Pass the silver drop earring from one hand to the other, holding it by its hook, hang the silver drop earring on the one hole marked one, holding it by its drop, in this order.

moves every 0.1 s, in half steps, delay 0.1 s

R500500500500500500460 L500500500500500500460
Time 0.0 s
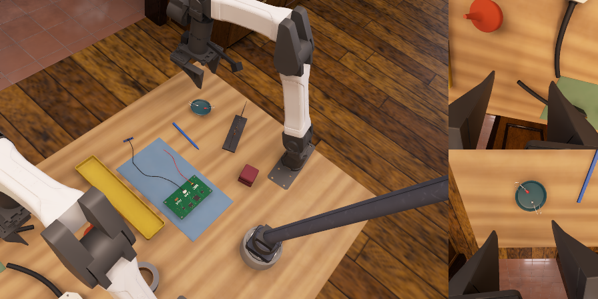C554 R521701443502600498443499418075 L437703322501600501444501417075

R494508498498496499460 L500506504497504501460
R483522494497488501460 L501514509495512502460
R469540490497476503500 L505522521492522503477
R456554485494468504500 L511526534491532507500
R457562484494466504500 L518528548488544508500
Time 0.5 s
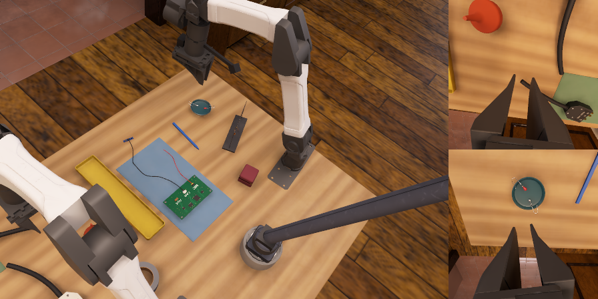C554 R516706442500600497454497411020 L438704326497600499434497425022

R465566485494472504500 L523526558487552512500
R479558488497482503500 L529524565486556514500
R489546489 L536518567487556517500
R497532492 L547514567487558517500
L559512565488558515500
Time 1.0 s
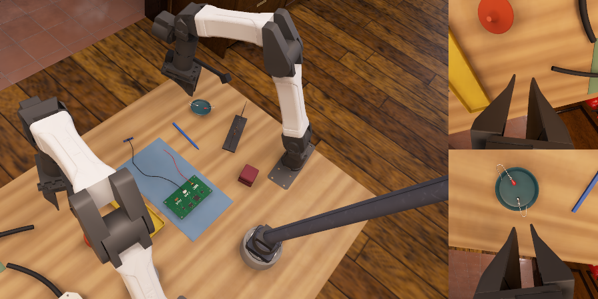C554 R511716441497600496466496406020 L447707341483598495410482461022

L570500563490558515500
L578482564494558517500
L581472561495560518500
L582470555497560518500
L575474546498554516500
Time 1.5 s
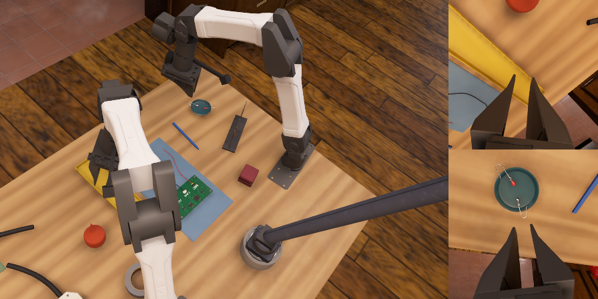C554 R511716441497600496466495406020 L466705356470595499405470509022

L565478538499548515500
L552482526498538512500
L535486515498526510500
L521488508502516507500
hold
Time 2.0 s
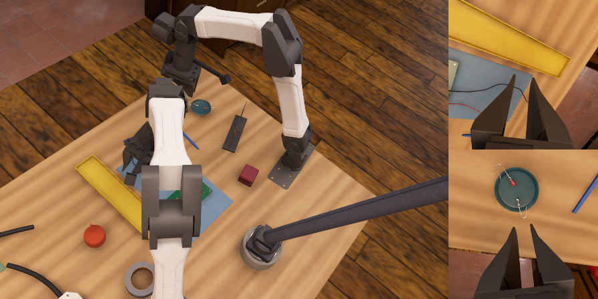C554 R511716440497600496466495406020 L478703362464593505414465536022

L501490503503504503500
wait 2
R498520495497498497500
R498530495498500495500
R497538497498502493500
R496544499
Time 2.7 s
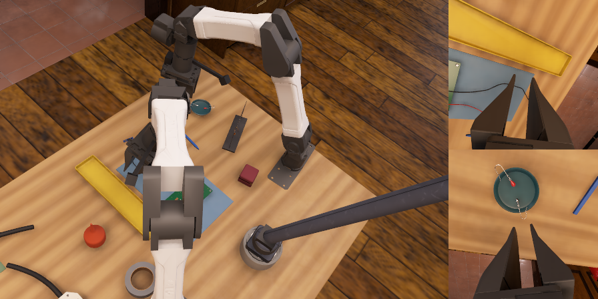C554 R511718440499600496465496406020 L478703362464593505414464537022

R496544499500500496500
R497536497500500496500
R499524497500500496500
hold
R501514498
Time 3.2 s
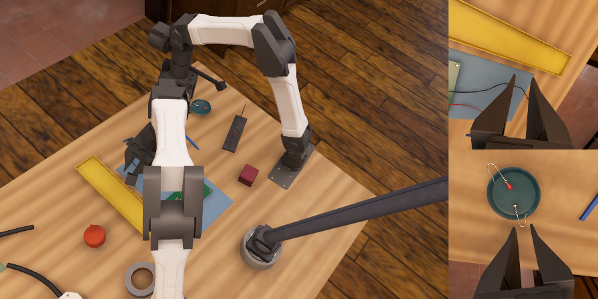C554 R510723441500600495465496406020 L478703362464593505414464537022

hold
hold
R501514498
R503518499
R504522500
R504528500
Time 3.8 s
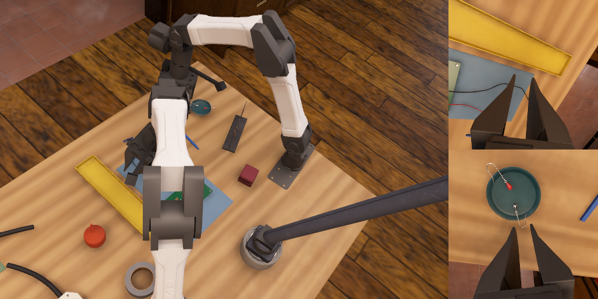C554 R510724441500600495465496407020 L478703362464593505414464537022

R504528500
R504526501
R504520501
hold
hold
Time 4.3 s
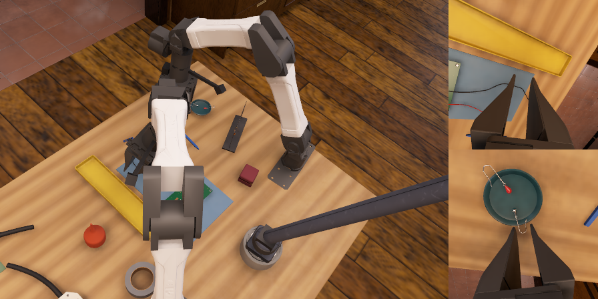C554 R510727441500600495465496407020 L478703362464593505414464537022

R506514500500498496497
hold
R504514500500500496497
R504512501500500496497
R506512502501500496497
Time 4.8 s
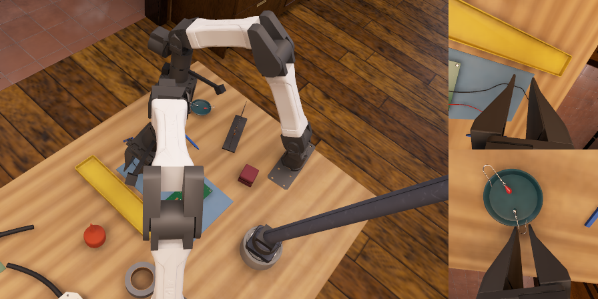C554 R510727441501600495465495407014 L478703362464593505414464537022

R504510501501500498497
R506510502501500498497
hold
R504508501499500497497
hold
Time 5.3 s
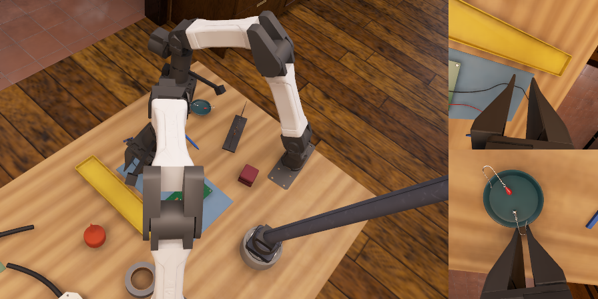C554 R511728441501600495465496407009 L478703362464593505414464537022

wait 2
R502496501 L502490505503508503500
R498484499 L507488509502514505500
R490468492499498502500 L516482515500526506500
R484456481498496506500 L526478521499534508500
R482448459492492510500 L540474524499544508500
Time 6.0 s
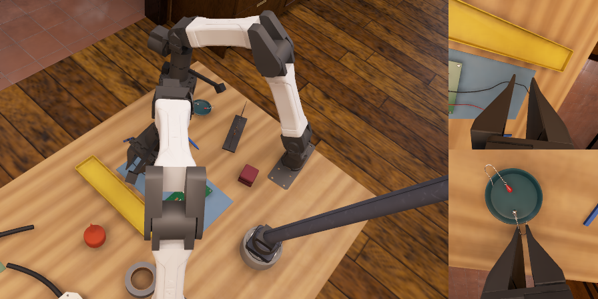C554 R510725440501600494465495406009 L481702363463593508419464547022

R480440435486486514500 L552472526498552510500
R489440412478488517500 L560474523497556514500
R500446395468492516500 L566478523494556515500
R511454382458498514500 L568484519494554515500
R513460372451500511500 L569488520494554517500
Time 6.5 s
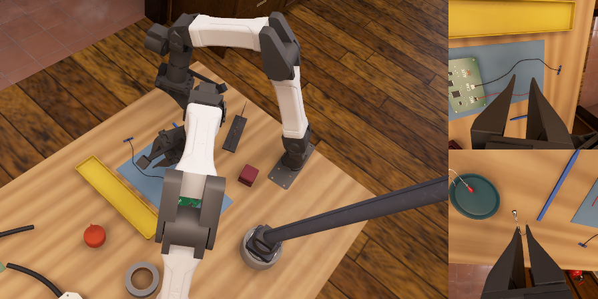C554 R507715422492597476474475407009 L495698369461590519450462578022

R510460373449502510500 L566492519493554519500
R505458382451502511500 L562494522495554519500
R506462400458502510500 L558494527497554520500
R507468419467500507500 L554494532500554523500
R509480450481500504500 L548492536504550523500
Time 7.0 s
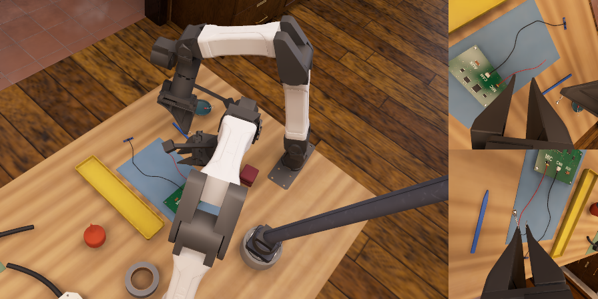C554 R509707395486580442477440424009 L511699374459586530495465593022

R510488469490500503500 L544496536507546522500
L534506534508536518500
L525514531504526517500
L513510522505516510500
L504510517503508508500
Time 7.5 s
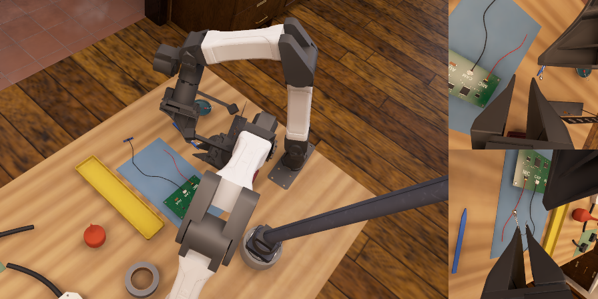C554 R511706391486576437477436427009 L519701382458579545529464589022

L502514507
R498492493 L501512503499502504500
hold
hold
L502512505502500501500
L503516510506498500500
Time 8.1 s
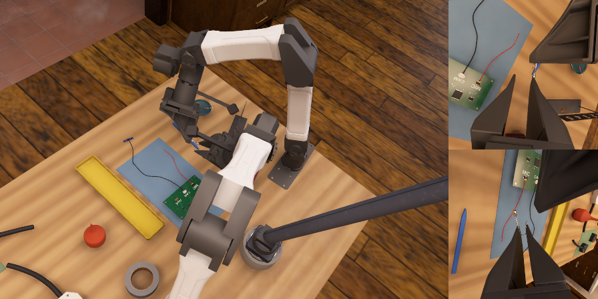C554 R511706391486576437476436427009 L519701383458577547531463588022

L506520517509498499500
L506526524511498500500
L501528526509498499500
L491528522506498500500
L491526518
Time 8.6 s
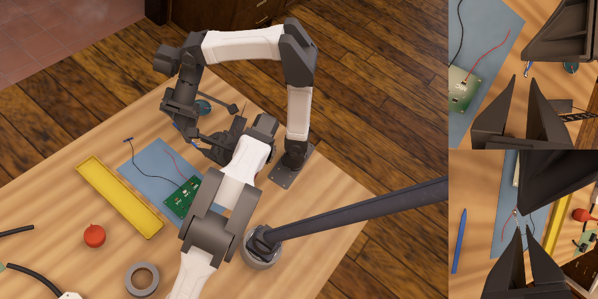C554 R511706391486576437476436427009 L520704388459574553529455585022

L489526513
L490526509497500501500
L494522504
L499520504
L499518502
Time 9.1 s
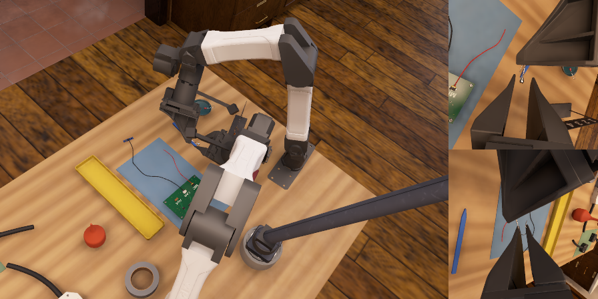C554 R511706391486576437476436427009 L519706391459573554529454584022

hold
hold
L497516501498502499497
hold
L498514499497500501497
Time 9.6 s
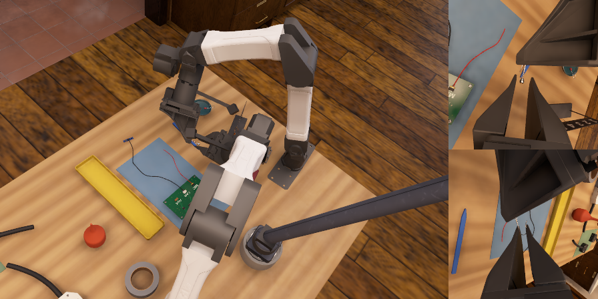C554 R511706391486576437476436427009 L519707391460573555529454584019

hold
L498510499498500499497
hold
L498510499497500501497
hold
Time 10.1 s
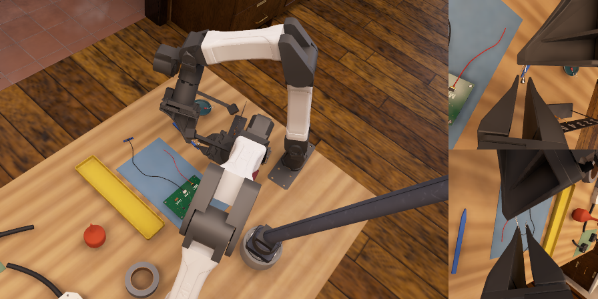C554 R511706391486576437476436427009 L519708391460574554529454584010

L498510499498500499497
hold
L500510500497500501497
hold
hold
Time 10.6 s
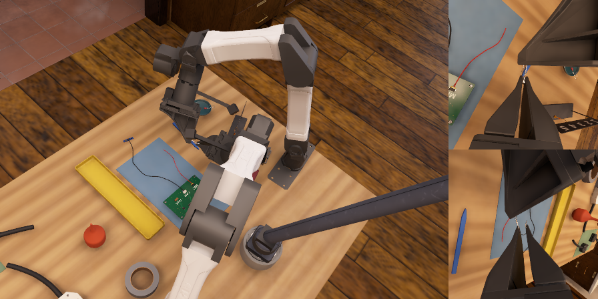C554 R511706391486576437476436427009 L519708391460574554529454584004

L497508501498500499507
hold
hold
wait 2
R498492495499500504513
hold
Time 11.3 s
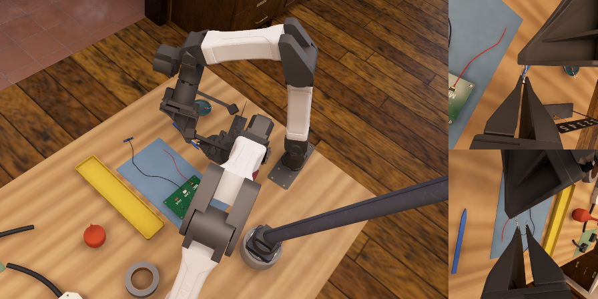C554 R511706391486576437476436427022 L519708391460574554529454584005

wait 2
R498492499
R496490509498500499500
R500480522500498504500
R508466541505496515500
R531464559508492524500 L499510502499498497500
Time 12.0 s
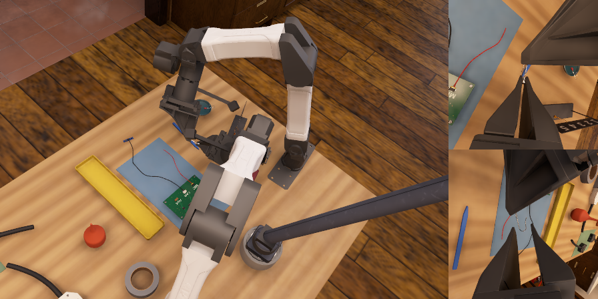C554 R512704394485576437479436426022 L519708391460574554529454584005

R558464573513490533500 L497510503501494492500
R580468578517490539500 L498510506505488482500
R594474579520492542500 L500510511508480473500
R598478578524498539500 L505508515510474463500
R603480578526506533500 L507510515512470457500
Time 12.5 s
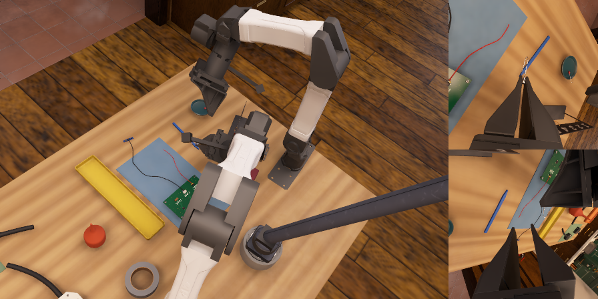C554 R528697414463577448503445416022 L519708392466577554511446583005

R604484576526514527500 L507512515512466453500
R606494575526518521500 L509514516512464451500
R600504564524518511500 L511514517510462450500
R591510548522512504500 L511512515510462452500
R573512532517506500500 L511510517507462453500
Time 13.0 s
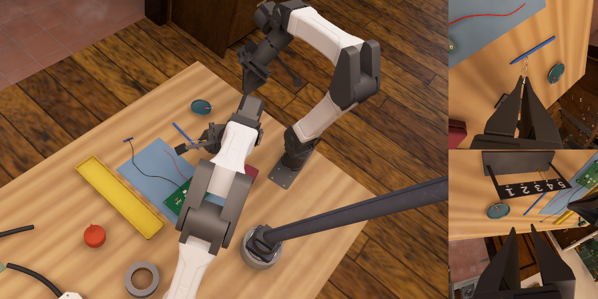C554 R550696432445579473498466406022 L521710396481581556464442573005

R551512517513500499500 L510508519507462453500
R532510506508498497500 L512508520507462453500
R520506499 L512508520507460453500
L513508522505458455500
L512506526505458455500
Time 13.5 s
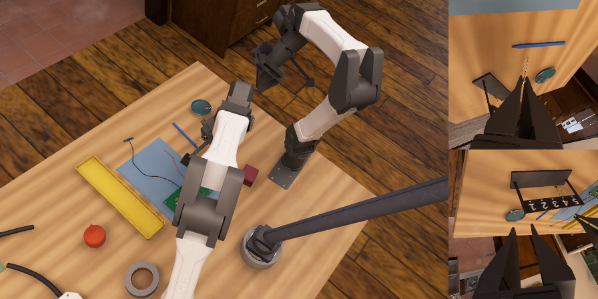C554 R557698435446581478498473404022 L524710400494582558424459550005

L511506528503458454500
L509506527500458455500
L508508529500458455500
L506510528498458454500
L506512528496460454500
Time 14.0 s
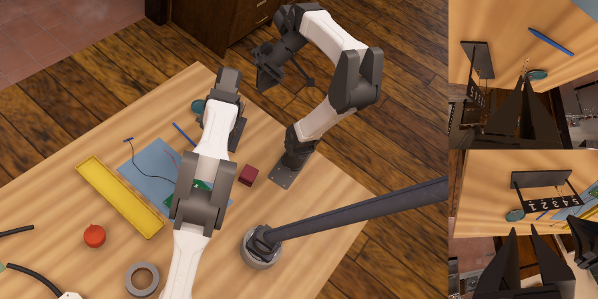C554 R557698435446581478498473404022 L527710407504580559402491518005

L505512532494460453500
L502512529493462452500
L503512527491462451500
L502510529491464450500
L505508536493464450500
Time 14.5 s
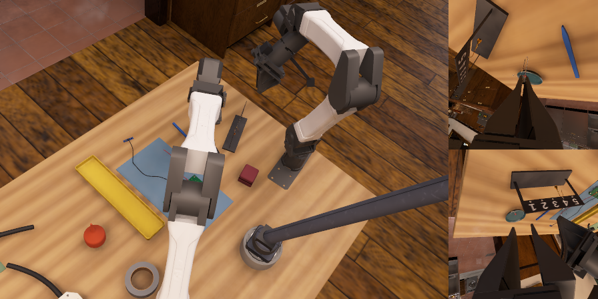C554 R557698435446581478498473404022 L528710414517579560406531485005

L507508539493464450500
L508506541491466450500
L510506542490466447500
L513504544490466449500
L517506545490464449500
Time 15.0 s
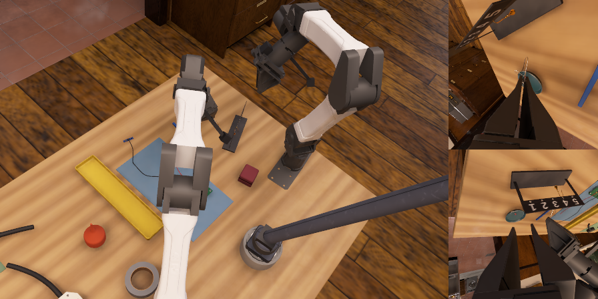C554 R557698435446581478498473404022 L530711423531574560434562457005

L519504550490464449500
L519504550487466450500
L522504549487466450500
L526508544488470453500
L531512536489476457500
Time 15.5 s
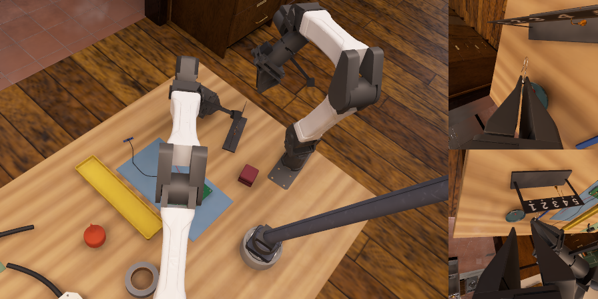C554 R557698435446581478498473404022 L536711433541566563478574437005

L530524527489482466500
L529536513490488477500
L528540504491494486500
L525540497
L519536495
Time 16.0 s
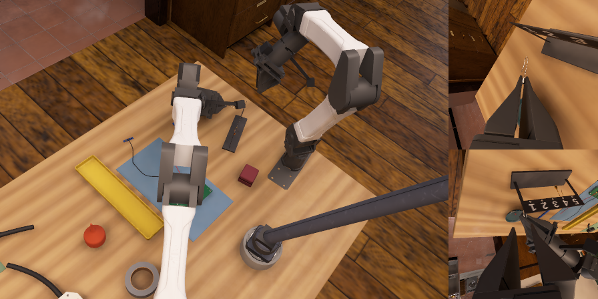C554 R557698435446581478498473404022 L541714436545563564498572431005

hold
L508530495
hold
hold
L510532491493500495500
L514538486490502494500
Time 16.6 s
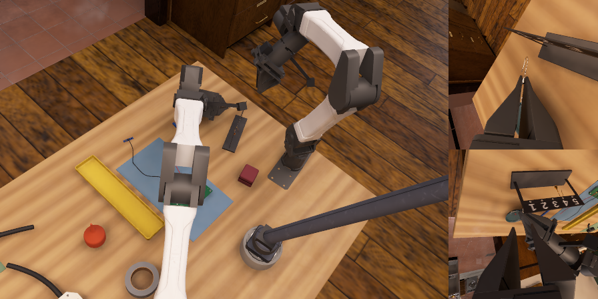C554 R557698435446581478498473404022 L542715436545563563498572431005

L523534485490502494500
L530518488494502493500
L536504490498500495500
L535488492500500496500
L533476493
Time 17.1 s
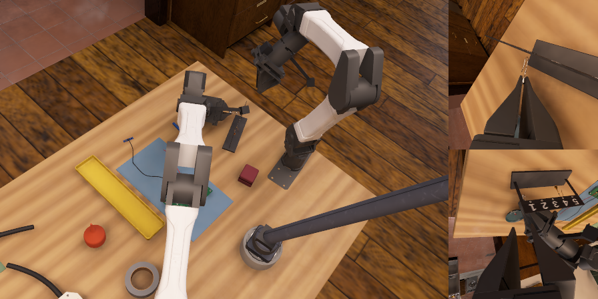C554 R557698435446581478498473404022 L547720434548564560500568427005

L526470493
L521470495
L513466501
hold
hold
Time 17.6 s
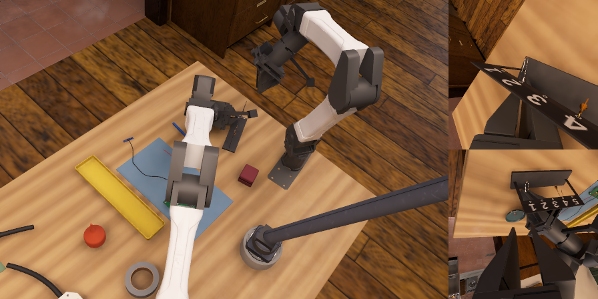C554 R557698435446581478498473404022 L552720432549565559500567426005

L503474503
hold
L502474505
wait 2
L503466510509498499500
L504458512511498500500
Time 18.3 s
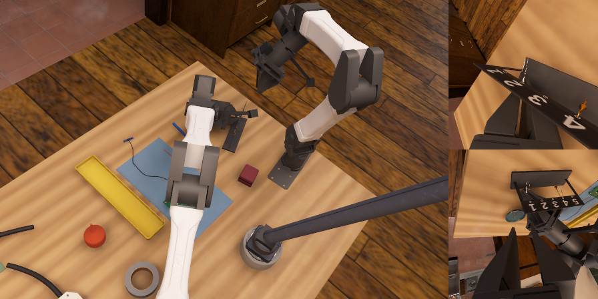C554 R557698435446581478498473404022 L552719432549564559500568426005

L504454512513498501500
L504450512513498499500
L504448512515498499500
L505454510
L503464508
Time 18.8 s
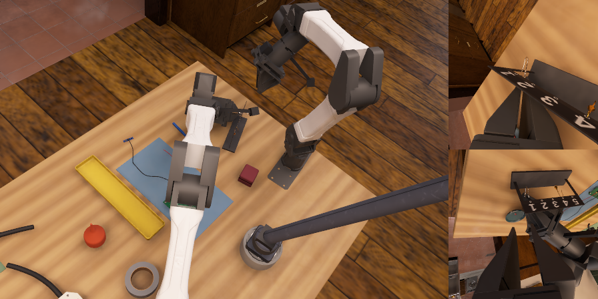C554 R557698435446581478498473404022 L552716433549561562501571430005

hold
hold
L502464505
L502462507509498499500
L504462506
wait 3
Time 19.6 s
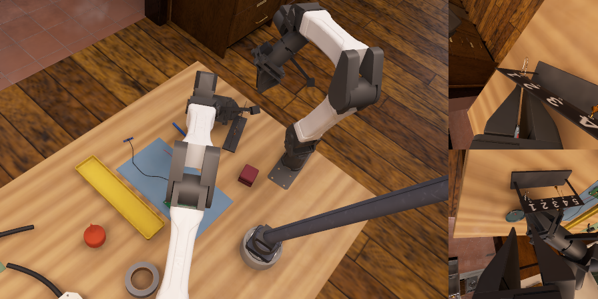C554 R557698435446581478498473404022 L552714434549560563501572430005

hold
L496474499503500499500
L493476495499500497500
L498476495
L496472499
L496470500
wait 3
L496472500
hold
hold
L494468504506500496500
L493466506508500497500
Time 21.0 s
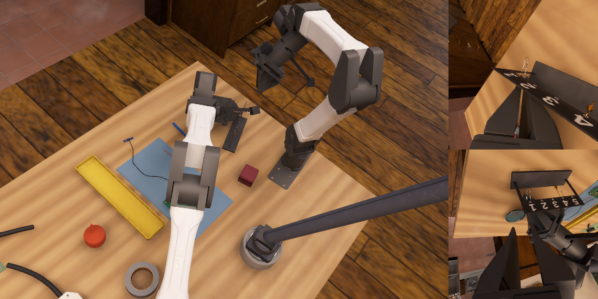C554 R557698435446581478498473404022 L551715433549561562502570429005

L493466506
L496468505
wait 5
L497468503
hold
L495468502506502496500
L494466504
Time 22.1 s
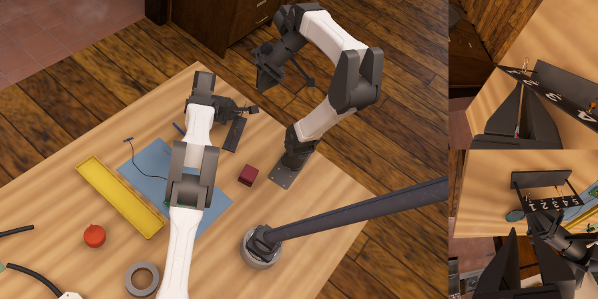C554 R557698435446581478498473404022 L550714433550561562502571429005

L494466504
L494466504508500497500
L494466504
L495468502
hold
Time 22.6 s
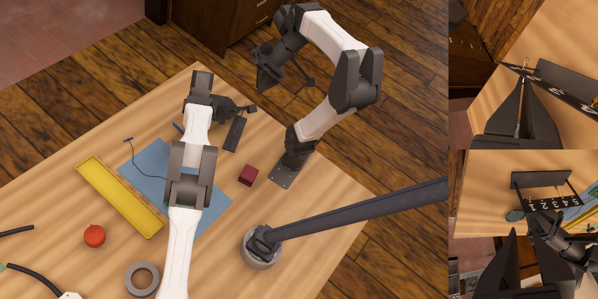C554 R557698435446581478498473404022 L549714433550560563503571430005

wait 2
L491466501507502498509
L487464501509504499500
L484466502508504501500
L488466504
L490464505509502499500
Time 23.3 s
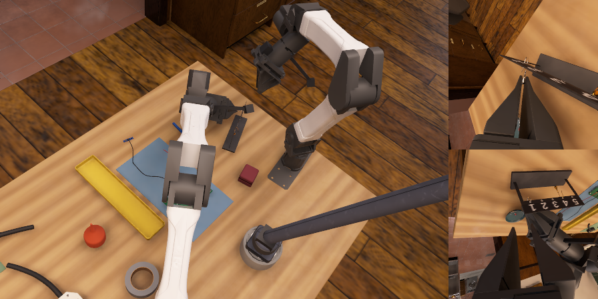C554 R557698435446581478498473404022 L547713433550559563501572431005

L492468503507502498500
L499490504501498498500
L505510504494492498500
L503516508493488497500
L506518507491488496500
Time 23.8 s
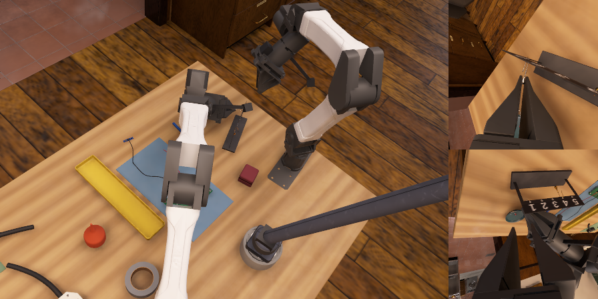C554 R557698435446581478498473404022 L547714434549560563505571429005

L509522505491490496500
L511524504489490496509
L513526505490490494500
L513524505491490495500
L509522505493490497500
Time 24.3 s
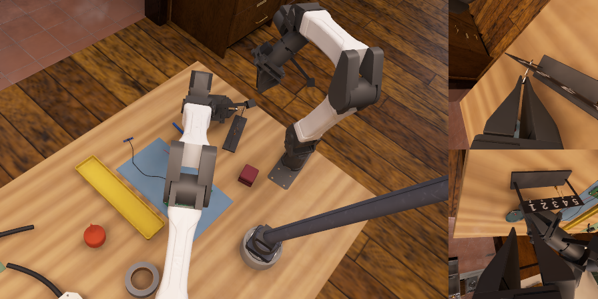C554 R557698435446581478498473404022 L549715435547562563513566426006

L507524505492492499500
L506522502494494500500
L504520501
hold
hold
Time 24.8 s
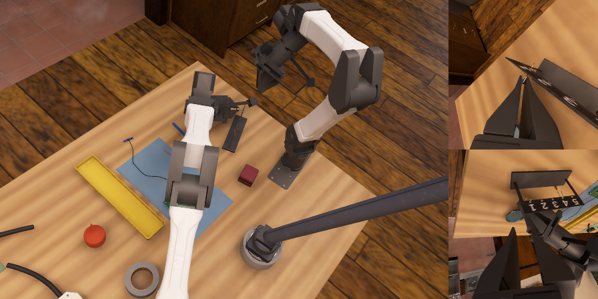C554 R557698435446581478498473404022 L550715435546562563516564425005

L502524501
L500528500496498500500
L500530500
L503532499
L501532498496498500500
hold
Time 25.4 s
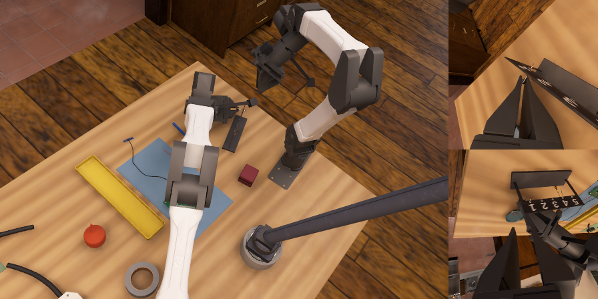C554 R557698435446581478498473404022 L550716435546562563516564425005

L501534498
hold
hold
hold
L501532496
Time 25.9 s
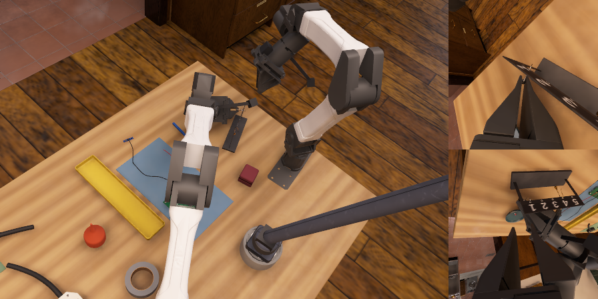C554 R557698435446581478498473404022 L550716435546562563516564425005

L503534497493498502510
L503534497493498502509
R507500494 L499528497
R507492498503498499500 L486520503497498503500
R509482505504498500508 L471518508497498507506
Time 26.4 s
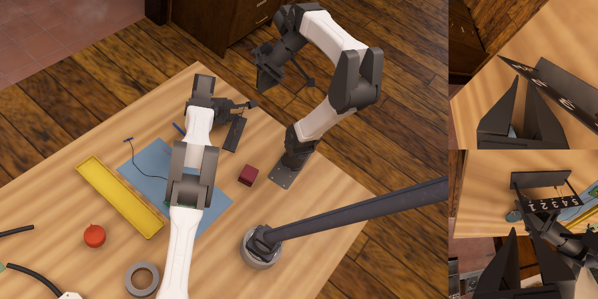C554 R557698435446581478498472404022 L549718435545563563516563424014

R514470508504500500500 L449502515501498515500
R519464507504502500511 L431486523504498519514
R522464504507504498500 L429476522504498519500
R522468504509504499500 L442482516501498515500
R520472503511506498500 L465496508498498512500
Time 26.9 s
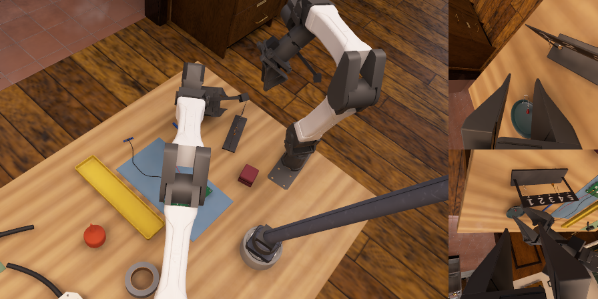C554 R560692435445582481497475403040 L537711439538565566509568427034

R514478503510506497500
R508484501507506498500
hold
R506492500
hold
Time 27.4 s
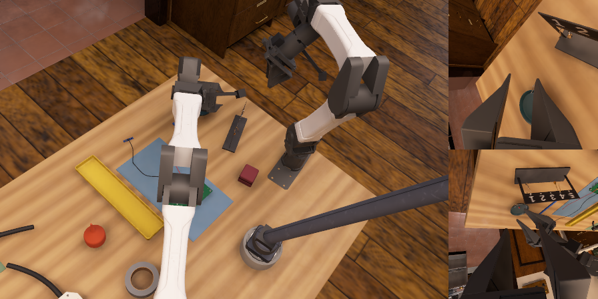C554 R562690435445582485493478403040 L536710440537566566508568427034

hold
hold
hold
hold
hold
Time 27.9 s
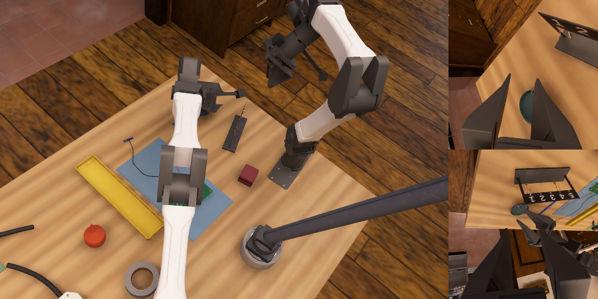C554 R562690435445582485493478403040 L536710440537566566508568427034

hold
hold
hold
hold
hold
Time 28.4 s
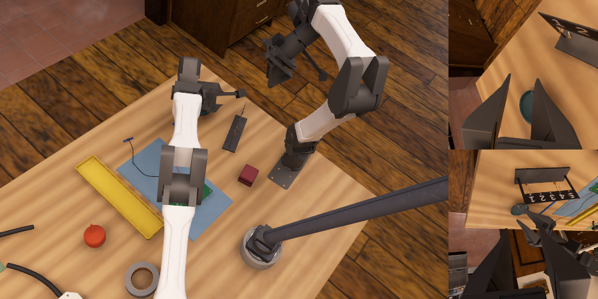C554 R562689435445582485493478403040 L536710440537566566508568427034

hold
hold
hold
hold
hold
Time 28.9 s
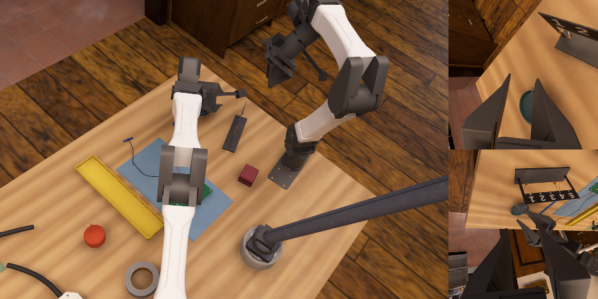C554 R562689435445582485493478403040 L536710440537566566508568427034

done
